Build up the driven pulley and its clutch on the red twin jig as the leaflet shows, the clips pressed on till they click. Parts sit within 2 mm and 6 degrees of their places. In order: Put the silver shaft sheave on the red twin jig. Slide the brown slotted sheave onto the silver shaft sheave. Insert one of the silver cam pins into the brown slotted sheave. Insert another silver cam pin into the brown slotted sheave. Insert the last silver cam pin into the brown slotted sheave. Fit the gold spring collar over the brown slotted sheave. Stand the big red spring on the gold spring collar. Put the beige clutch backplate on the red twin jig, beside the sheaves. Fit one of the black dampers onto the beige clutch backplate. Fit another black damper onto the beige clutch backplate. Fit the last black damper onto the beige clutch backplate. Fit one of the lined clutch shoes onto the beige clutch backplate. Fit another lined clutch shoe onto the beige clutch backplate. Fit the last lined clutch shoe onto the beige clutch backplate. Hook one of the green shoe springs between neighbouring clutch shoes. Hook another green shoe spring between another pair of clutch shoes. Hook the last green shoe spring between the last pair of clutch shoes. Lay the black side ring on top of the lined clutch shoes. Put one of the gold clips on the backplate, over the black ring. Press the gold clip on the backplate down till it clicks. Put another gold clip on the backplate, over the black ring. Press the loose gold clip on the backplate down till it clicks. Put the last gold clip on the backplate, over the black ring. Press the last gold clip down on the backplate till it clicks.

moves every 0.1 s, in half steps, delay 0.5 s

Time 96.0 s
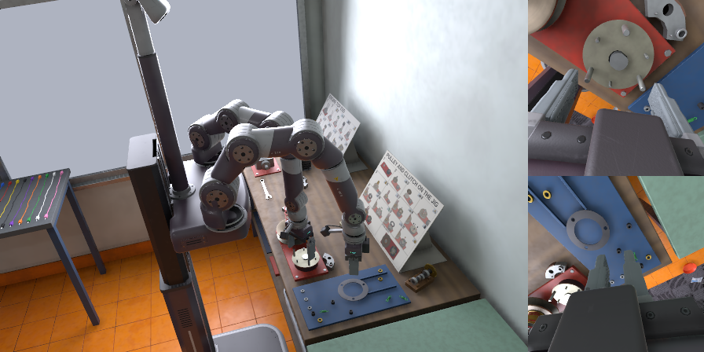C532 R542745503501600501479501402022e509626505 L503769560500600500567500426094e492643566

L527430589
L525430588
L525432590
L525432590
L525432590
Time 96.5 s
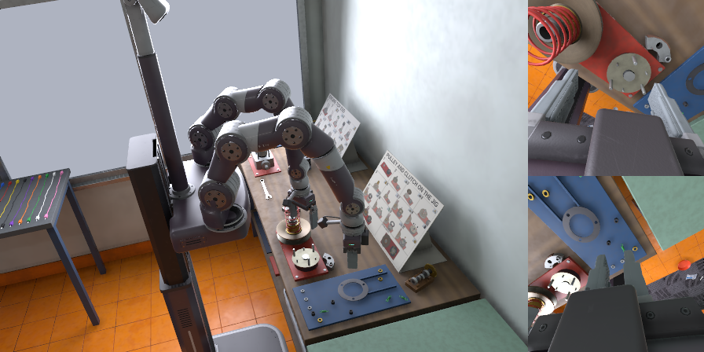C532 R541735498500600501479501402022e504618503 L509750581500600500567499426094e492624585

L525432588
R498498501 L526434586
L523436581
L518450563
L511468543
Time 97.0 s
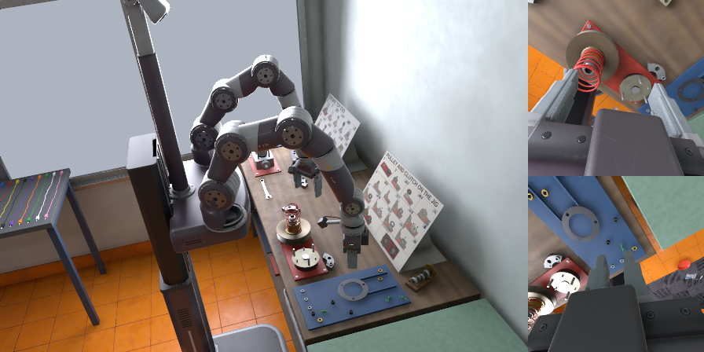C532 R541735498500600501479500402022e504618503 L516731604501600499567499426094e486610604

L505484520
L500494506
hold
hold
hold
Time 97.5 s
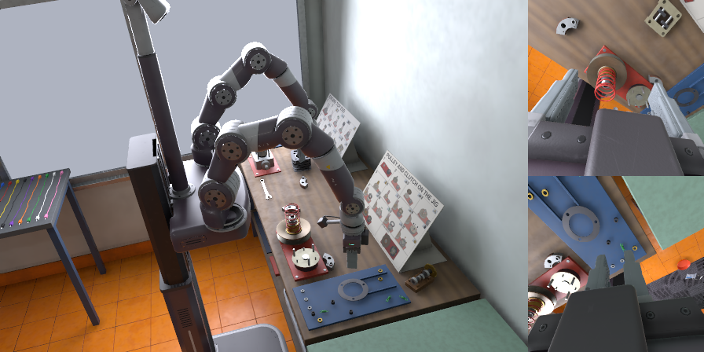C532 R541735498500600500479500402022e504618503 L522717623500600499567499426094e480604613

hold
R498498501 L498498499
hold
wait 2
R498500501 L498502499
R498508501e499512502 L498510499e502510501
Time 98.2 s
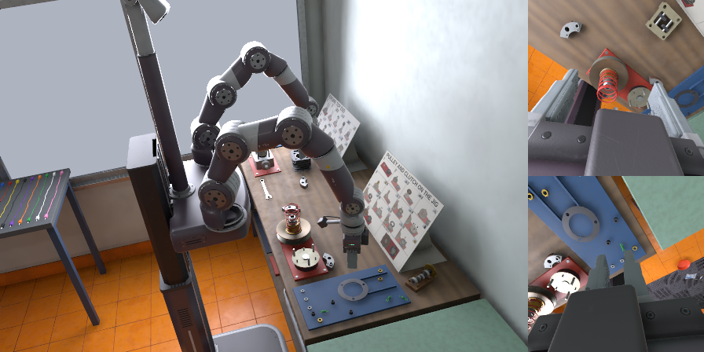C532 R541735498500600500479500402022e504618503 L522717623500600500567500426094e480604613

R498520501e499524502 L498520501e500522500
R498532499e502534501 L498532501e500534500
R498542499e504542501 L498542501e502540501
R498548499e506548500 L498548499e506544500
R498542499e504544501 L498542499e504542499
R498538499e502540501 L498538499e500538500
R498534501e499538502 L496534501e498538499
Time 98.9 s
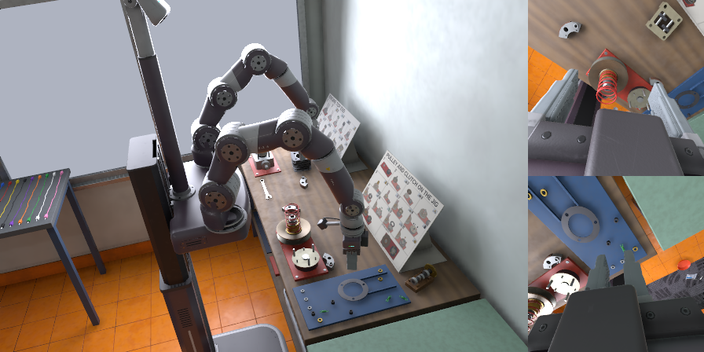C532 R541740498500600500479500402022e505623503 L522722623500600500567500426094e480609613

R498536501e499540502 L496536501e500538500
R498534499e501538502 L498536501e502538501
R500534500e502536501 L500536500e502538501
R498534501e501536502 L500534500e500536500
R498534501e499536502 L498534499e500536500
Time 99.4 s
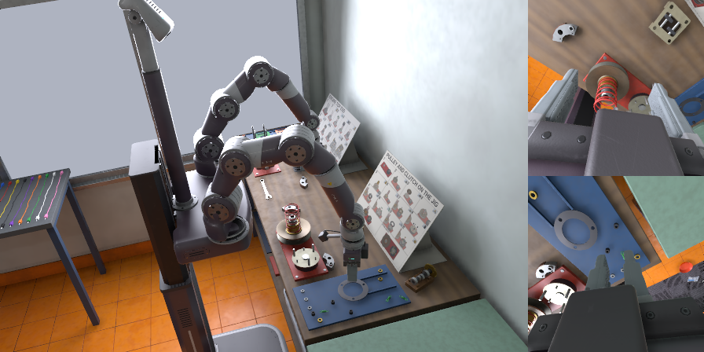C532 R541751498500600500479500402022e505634503 L522734623500600500567500426094e481620614

R498532499e499536502 L498532501e498536499
R498536499e500538500 L498534501e500538500
R498538499e502540501 L498538499e502538501
R498536499e502538501 L498538499e502538499
R498534501e499536502 L498534499e500536500
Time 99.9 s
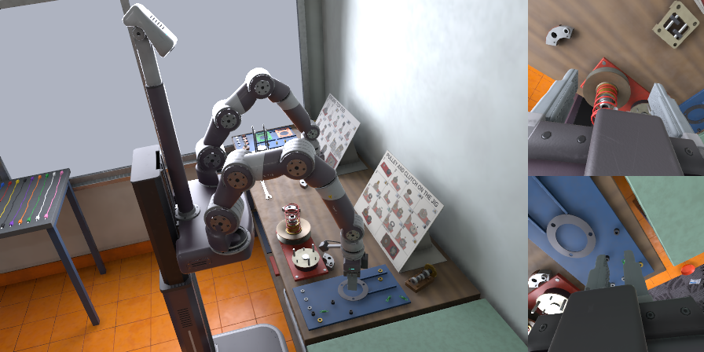C532 R541760499500600500479500402022e505644503 L522743623500600500567500426094e481630614

R498534501e499536502 L498532501e498536499
R498534499e502538501 L498536501e500538500
R498534499e502538501 L498536501e500538500
R500528500e498534501 L498530499e496534499
R498518501e495524503 L498518499e494526498
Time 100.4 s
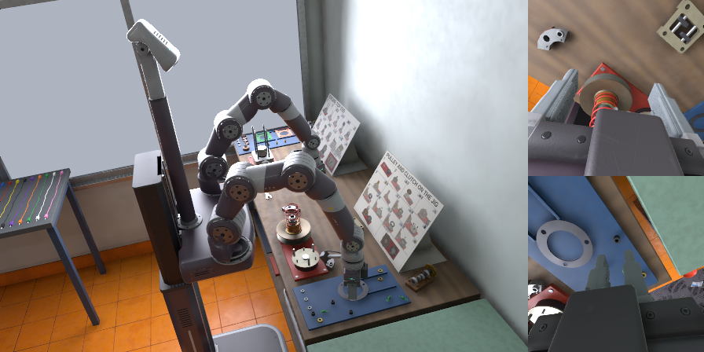C532 R541771498500600500479500402022e505655503 L522753623500600500567500426094e481640613

R498506501
hold
hold
hold
hold
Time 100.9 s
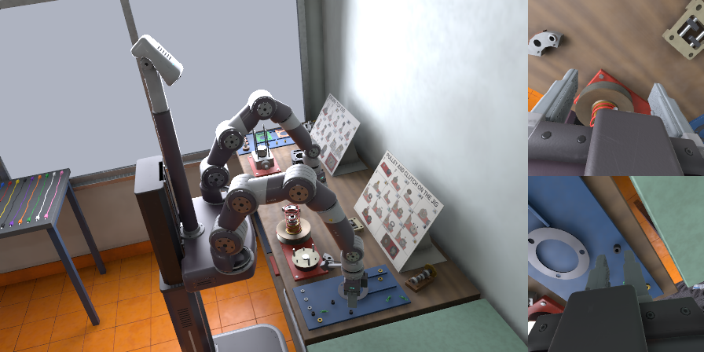C532 R541780498500600500479500402022e504663503 L522762623500600500567500426094e480649613

R498524499498500499500
R497546497
R499548498
R498536499
R498518501
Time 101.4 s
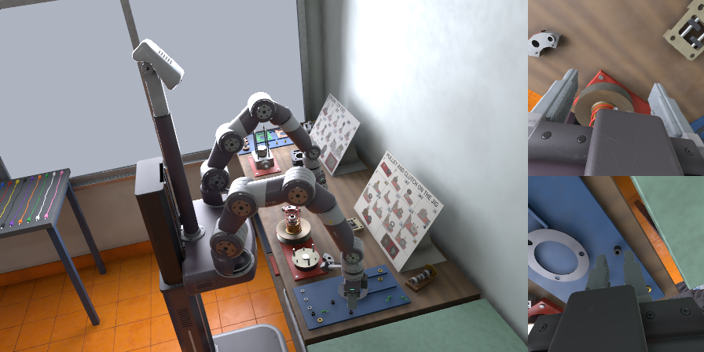C532 R541780499500600500479500402022e504663503 L522762623500600500567500426094e480649613

hold
hold
hold
R498500499500500500478
hold
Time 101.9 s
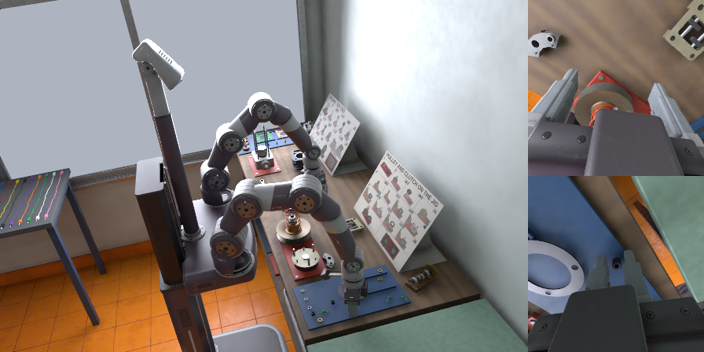C532 R541790498500600500479500402022e509671502 L522762623500600500567500426094e480649613

hold
hold
R498492501
R496468505
R494444513500496500500
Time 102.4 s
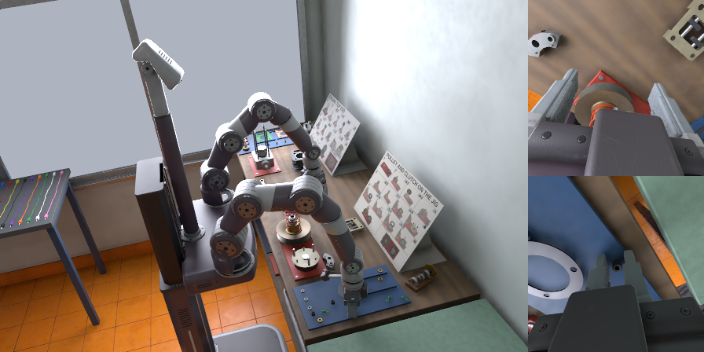C532 R541790498500600500479500402010e509671502 L522762623500600500567500426094e480649613

R484442543500484500500
R471452575500474500500
R463470594500470500500
R459484601501468502500
R459490603501466502500
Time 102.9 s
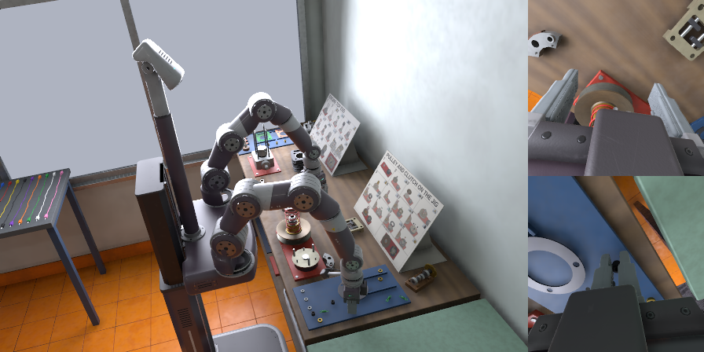C532 R540784499500600499480500402012e506666504 L522762622500600500567500426094e480649613

R459490603502464501500
R459490603504464501500
R459490603504466501500
R461490603502466501500
R462492599501468502500
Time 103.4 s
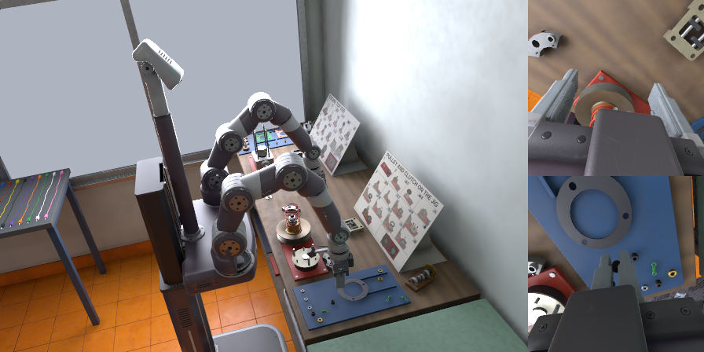C532 R531777523501600498508498400012e498658519 L522762623500600500567500426094e480649613

R468504578501474502500
R477514554504482501500
R488512528504490501500
hold
hold
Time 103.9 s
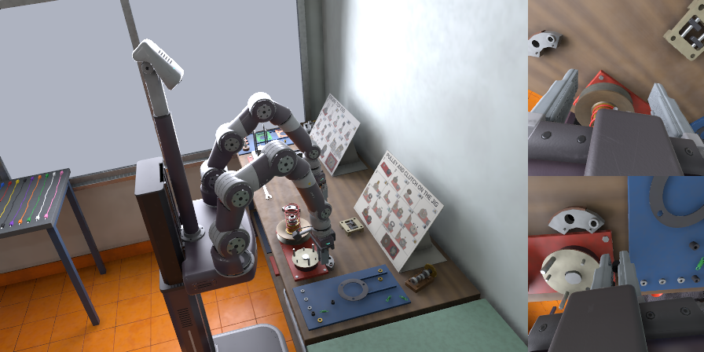C532 R520774550501600499538498408012e491656534 L522762623500600500567500426094e480649613

hold
hold
hold
hold
R499500498
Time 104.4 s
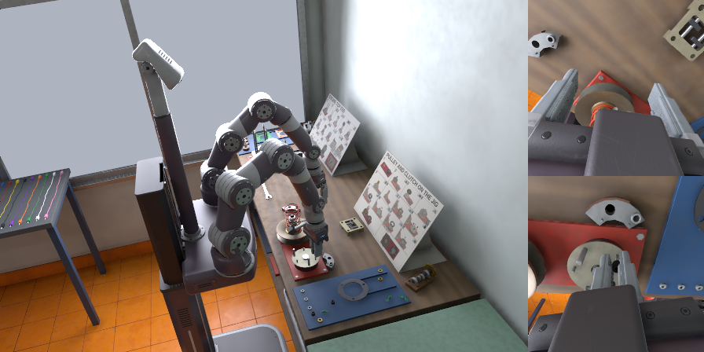C532 R517776557500600500546500411012e490658539 L522762623500600500567500426094e480649613

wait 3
R498506499
R496514499
R498514501
R498512499
R498512499
R497514497
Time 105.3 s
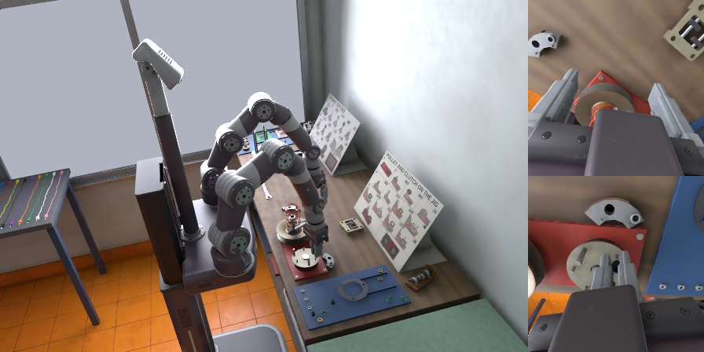C532 R517777557500600500546500411012e491658539 L522762623500600500567500426094e480649613

R497520497
R497522497
R495518496
hold
hold
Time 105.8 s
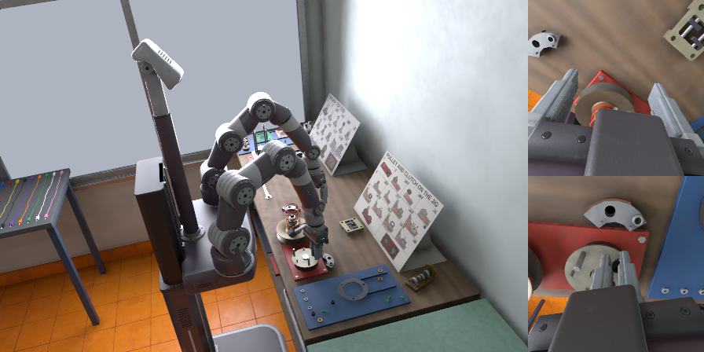C532 R517780558500600500546500411012e492660540 L522762623500600500567500426094e480649613

R499482498
R507460496
R535462493
R562482486
R579510485
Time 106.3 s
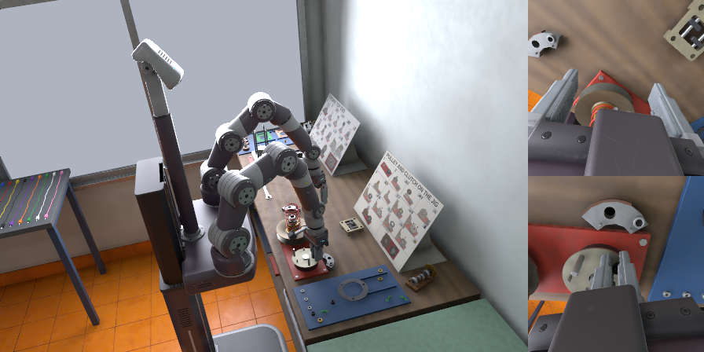C532 R517782557500600500546500411011e493662541 L522762623500600500567500426094e480649613

R583532484
R577548484
R564554487
R542556491
R520552495
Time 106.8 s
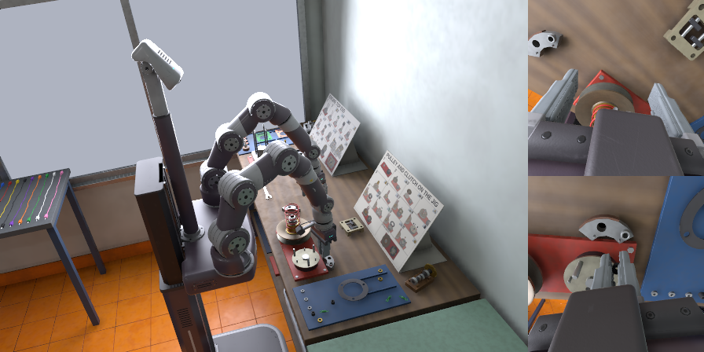C532 R529777555499600500546501411011e497661537 L522762623500600500567500426094e480649613

R504532499
R498510499501500498510
R498498499501500498509
hold
hold
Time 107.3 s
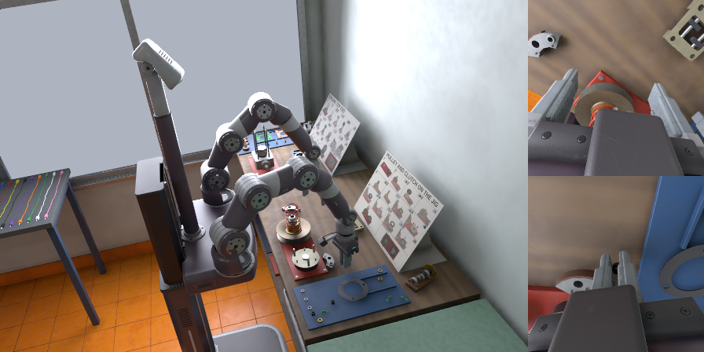C532 R544792553499600500546500411011e509676537 L522762623500600500567500426094e480649613

hold
hold
R498482499
R498464499
R498452499
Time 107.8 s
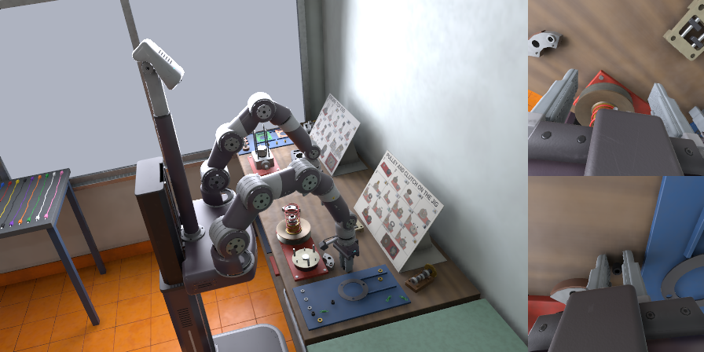C532 R544793553500600500546500411020e509677537 L522762623500600500567500426094e480649613

R496452499499500502503
R496462499
R497476497
R498488499
hold
R498498499
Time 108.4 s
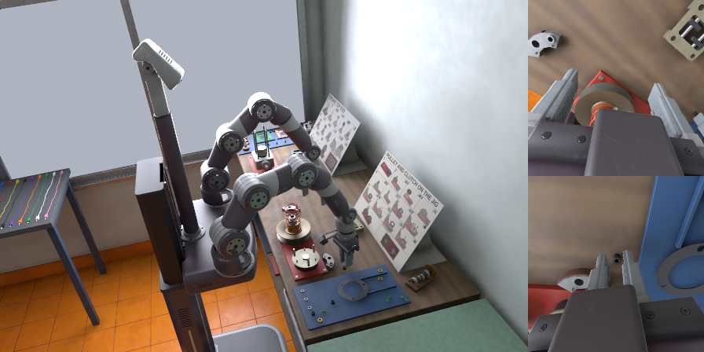C532 R544784553501600500546500411022e506671536 L522762623500600500567500426094e480649613

hold
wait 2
R496526499
R496550499
R496554499
R496540499
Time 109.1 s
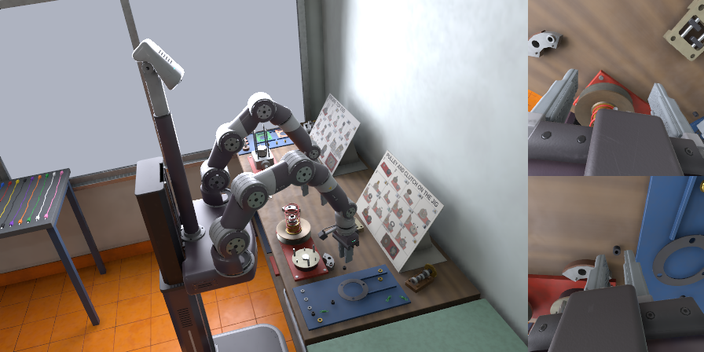C532 R544781553500600500546500411023e505668535 L522762623500600500567500426094e480649613

R498522499
hold
hold
R498498499501500498477
hold
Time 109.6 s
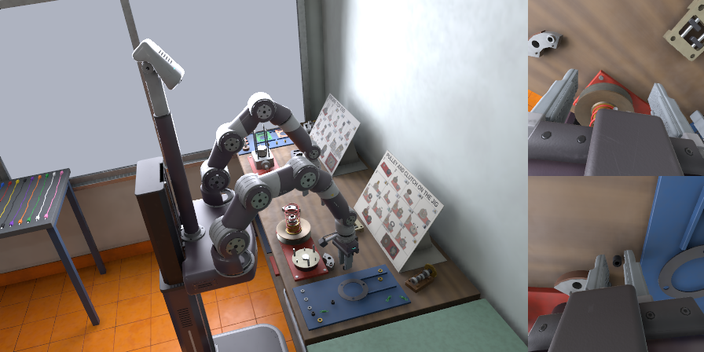C532 R543792553500600500546500411023e508676537 L522762623500600500567500426094e480649613

hold
hold
R499492498
R496468499
R487444503
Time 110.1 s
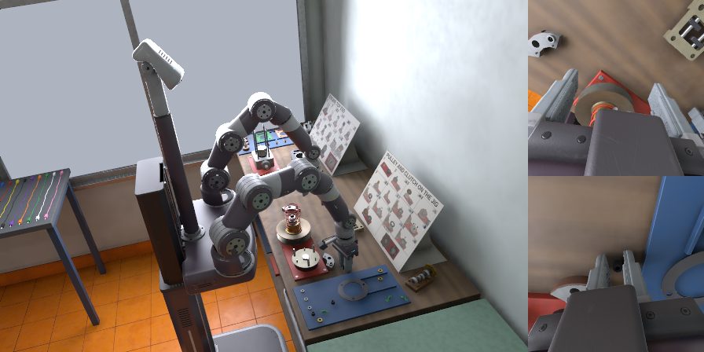C532 R543792553500600500546500411011e508677537 L522762623500600500567500426094e480649613

R458434509
R428440513
R408452516499498502500
R404468517
R421490515
R443506509
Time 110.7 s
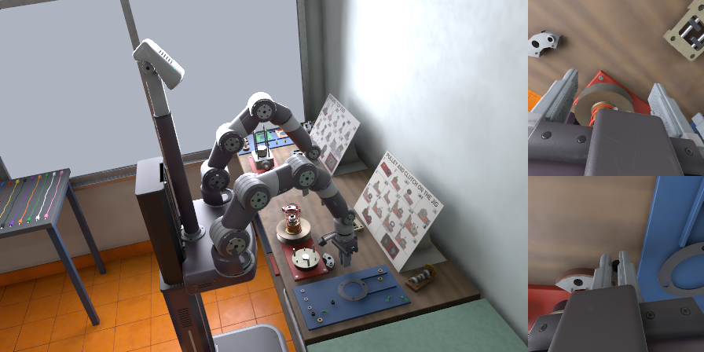C532 R539782553501600500546500411011e503668536 L522762623500600500567500426094e480649613

R470508504499500502500
hold
hold
hold
R497504497
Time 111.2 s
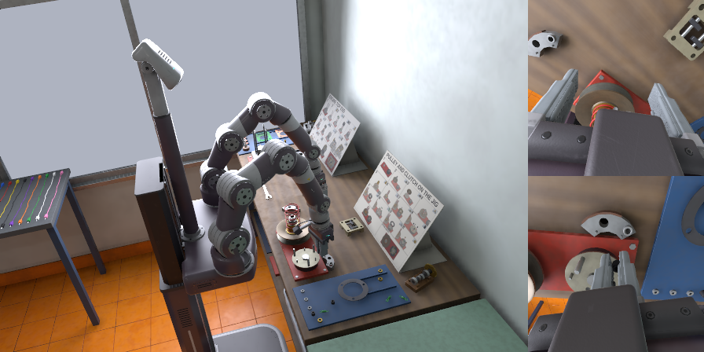C532 R518776557501600500547500412011e491658539 L522762623500600500567500426094e480649613

R497510495
R497512495
R499512498
R498512499
R498512499
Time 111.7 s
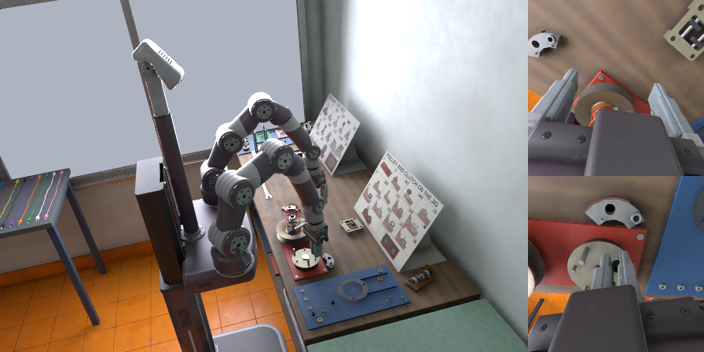C532 R517777557500600500547500412011e490658539 L522762623500600500567500426094e480649613

R500512500
R500510500
hold
R498500499
hold
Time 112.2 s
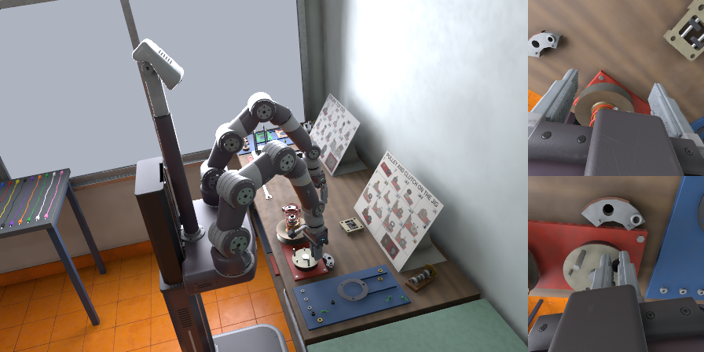C532 R517781557500600500547499412011e492661540 L522762623500600500567500426094e480649613

hold
R498500499500500500510
R498500499500500500509
hold
hold
R499484498
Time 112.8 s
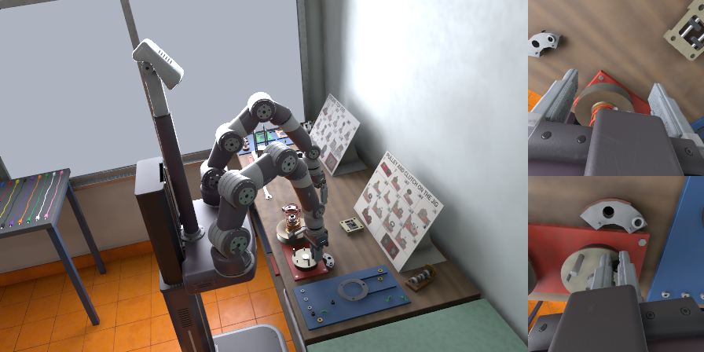C532 R517782557500600500547499412011e493662541 L522762623500600500567500426094e480649613

R500458494
R503448474
R510460441500500500503
R518482414
R519504402
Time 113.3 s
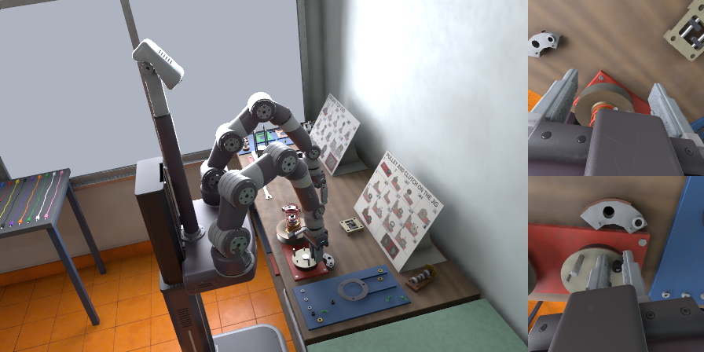C532 R517781557500600500547499412020e492661540 L522762623500600500567500426094e480649613

R518516397
R518518397
R517518401
R517518403498500499500
R517514417
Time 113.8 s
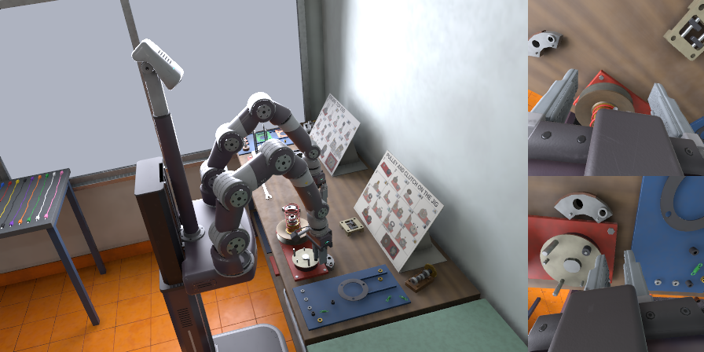C532 R521774541500600501547500412023e492655528 L522762623500600500567500426094e480649613

R512510443498500499500
R505506468
R502500486
R499498496
hold
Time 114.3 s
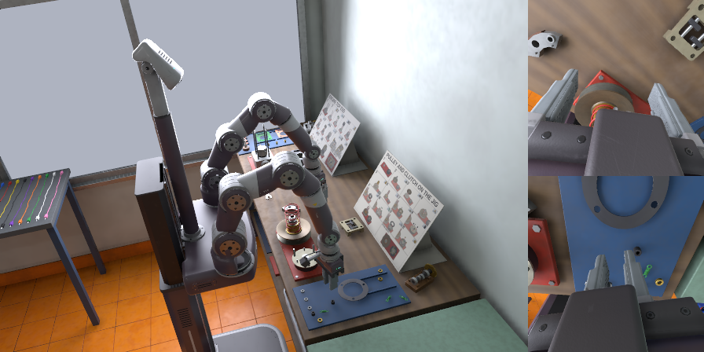C532 R527779514500600501547501412023e498658513 L522762623500600500567500426094e480649613

hold
R496524499
R496546499
R496548499
R498536499
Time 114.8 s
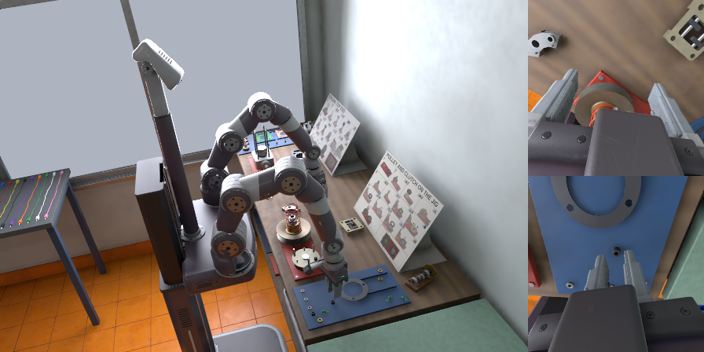C532 R527780511500600500547500412023e499659511 L522762623500600500567500426094e480649613

R498518501
hold
hold
R498498499
R498500499500500500477
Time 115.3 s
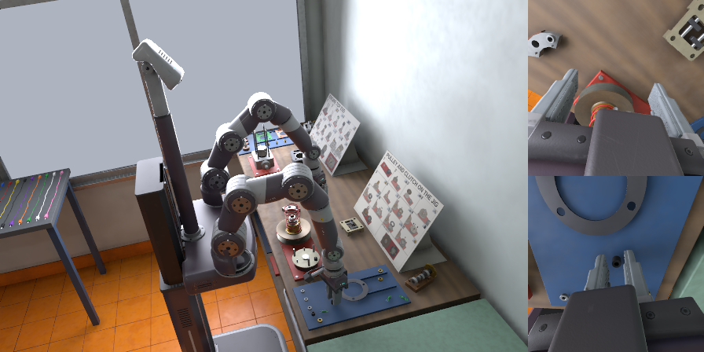C532 R527789511500600500547500412023e504666511 L522762623500600500567500426094e480649613

hold
R498498499
hold
R498494499
R497470503
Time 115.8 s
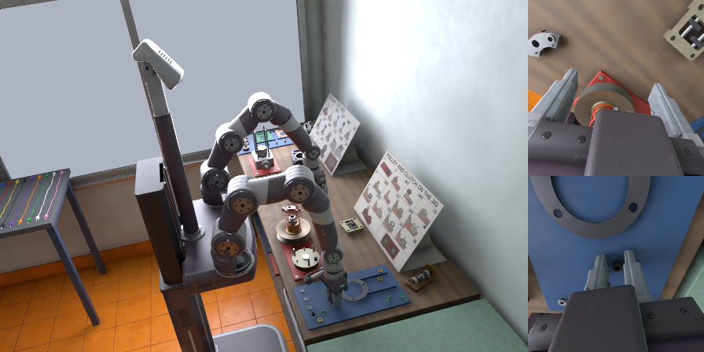C532 R527790511500600500547500412010e505667511 L522762623500600500567500426094e480649613

R493444510
R478436533
R465440559
R454452576499502502500
R450464584501504502500
R449472587
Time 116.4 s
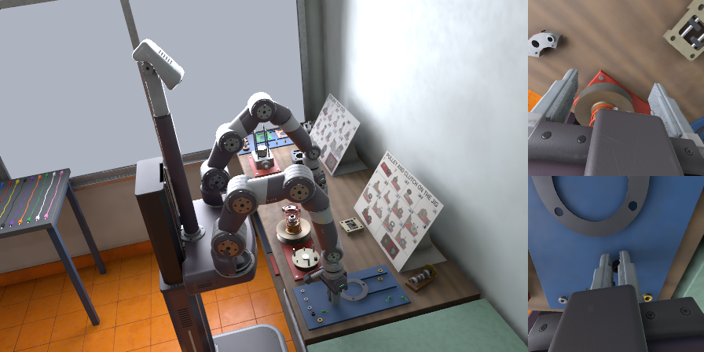C532 R527786511501600500547500412012e501662511 L522762623500600500567500426094e480649613

R446472589502502501500
R444472588502502501500
R447476587
R450496584503502503500
R454520574
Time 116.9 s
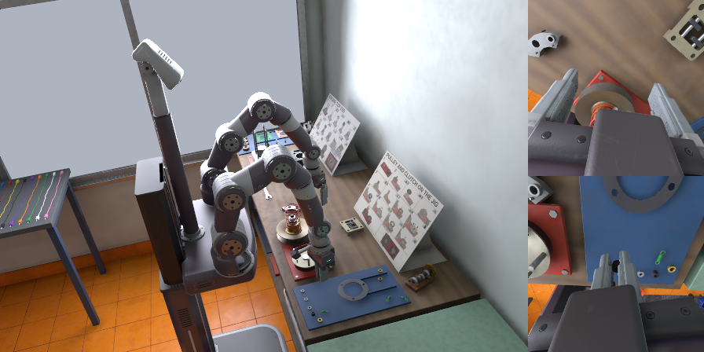C532 R516773529501600499545499411012e488651523 L522762623500600500567500426094e480649613

R468540547
R484546520
R495530505502502501500
hold
hold
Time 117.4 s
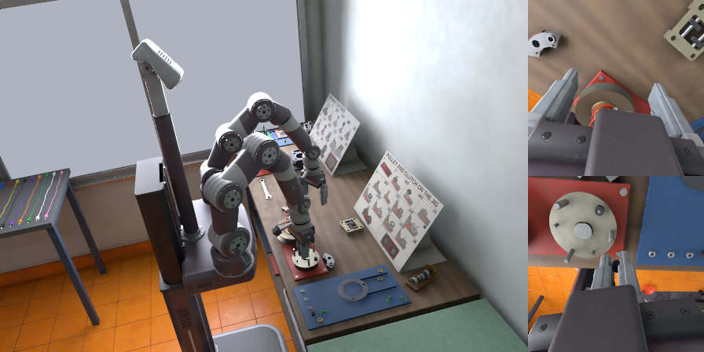C532 R502770553500600499544499410012e479650536 L522762623500600500567500426094e480649613

hold
R498506499
R499512498
R499512498
R498512499
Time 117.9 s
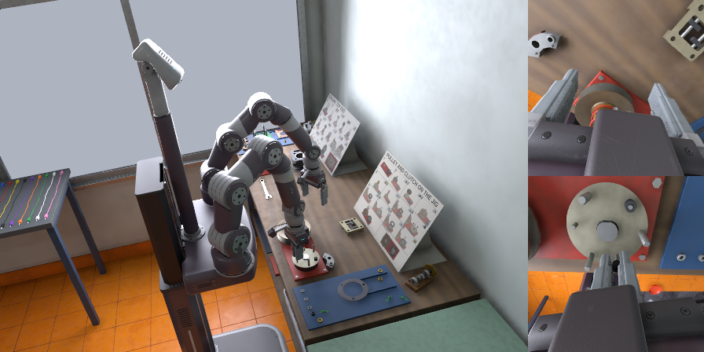C532 R500777556500600500543500410012e482654540 L522762623500600500567500426094e480649613

R498512499
R498512499
R500510500
R498510499
hold
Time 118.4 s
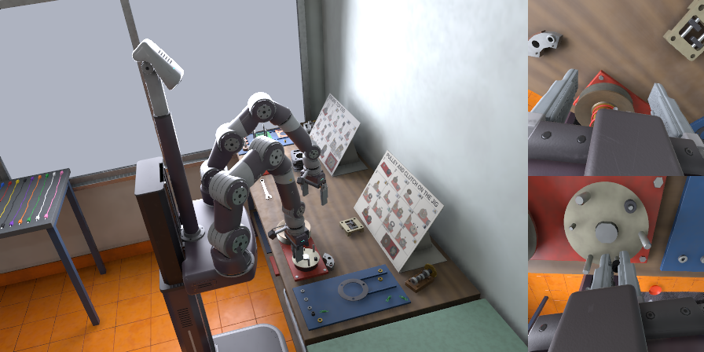C532 R500780556500600500543500410012e483657541 L522762623500600500567500426094e480649613

hold
hold
R499500498500500500510
R499500498500500500508
hold
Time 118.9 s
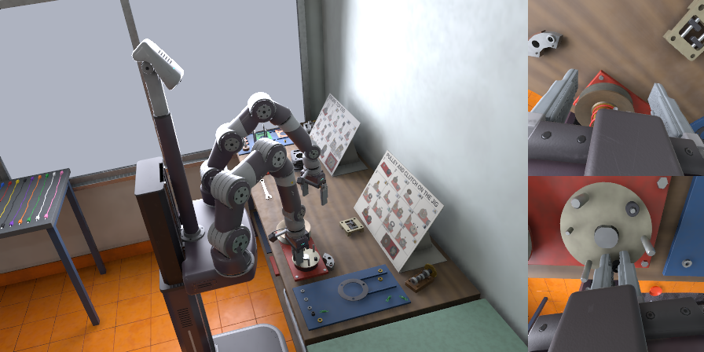C532 R500783556500600500543500410012e485659543 L522762623500600500567500426094e480649613

hold
R499482498
R500454494500504500500
R502446478500520500503
R505458452500542500500
R508478434500558500500e494480448
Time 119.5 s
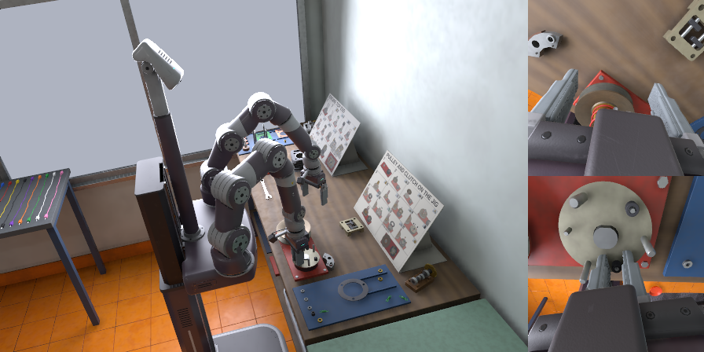C532 R500783556500600500543500410020e485659543 L522762623500600500567500426094e480649613

R508496426500564500500
R508506426498566499500
R508510426498564499500
R506512425498564499500
R508510426498566499500
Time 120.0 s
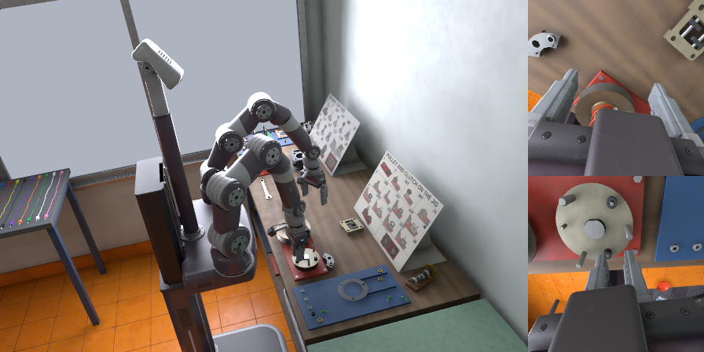C532 R501773547500600501517501402023e481651533 L522762623500600500567500426094e480650613

R506510425498564499500
R506510425498564499500
R506510425498566499500
R508510426498564499500
R508510427496562499500
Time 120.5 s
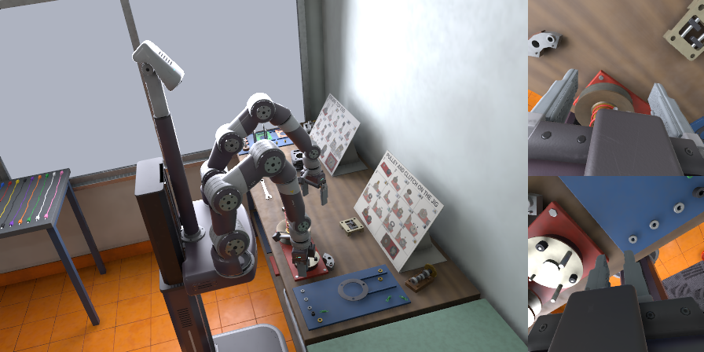C532 R504775529500600501464501407023e485651521 L522762623500600500567500426094e479650613

R507510429496560499500
R505508443498550499500
R503504461498534499500
R500502479498518499500
R500500492
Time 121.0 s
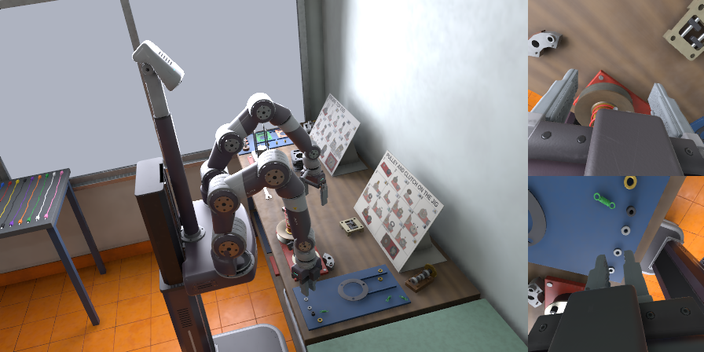C532 R507778509500600501418501443023e490654508 L522762623500600500567500426094e479650613

hold
R498498499
hold
R498498499500508500500
R496498499500522500500
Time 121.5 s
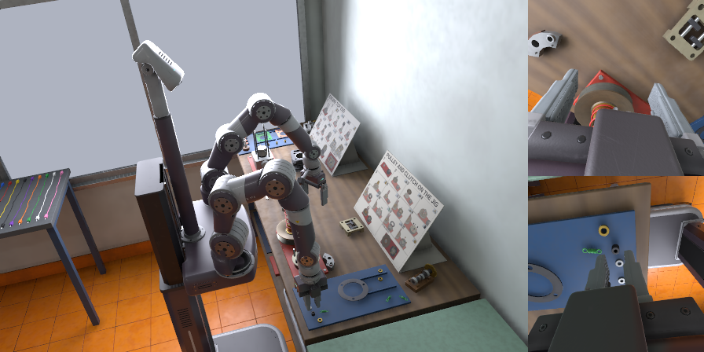C532 R508780499500600500404500473023e491655502 L522762623500600500567500426094e479650613

R496498499500540500500
R494500498500554500500
R495500496500560500500
R495498496500562500500
R494498498500560500500
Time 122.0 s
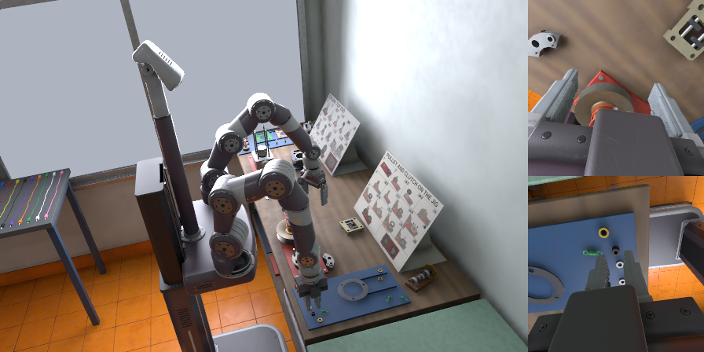C532 R508780498500600500402500480023e491655502 L522762623500600500567500426094e479650613

R494498498500556500500
R496498499500546500500e494502500 Le502500501
R498498499500530500500
R496500499500514500500
hold
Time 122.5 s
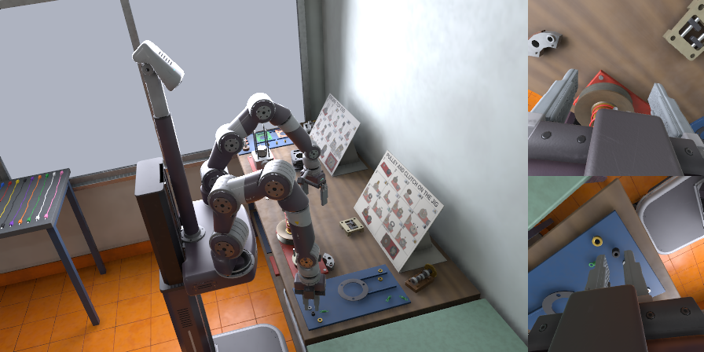C532 R507780498500600500404500529023e490655501 L522762623500600500567500426094e479650613

hold
R500498500500500500500
hold
hold
R498522501498500499500
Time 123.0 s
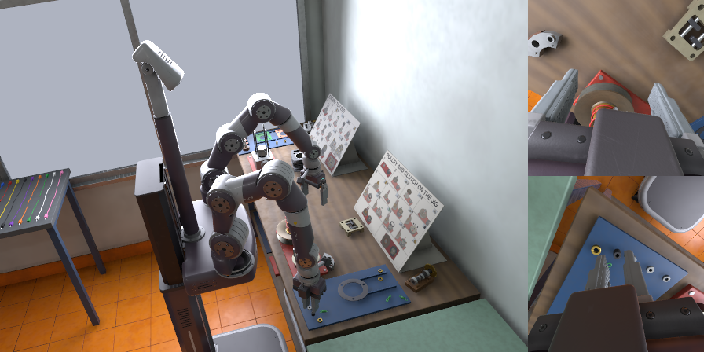C532 R507780497500600500417500556023e490655501 L522762623500600500567500426094e479650613

R498546501
R498548501
R498536499
R498518499
R498504501501500498478
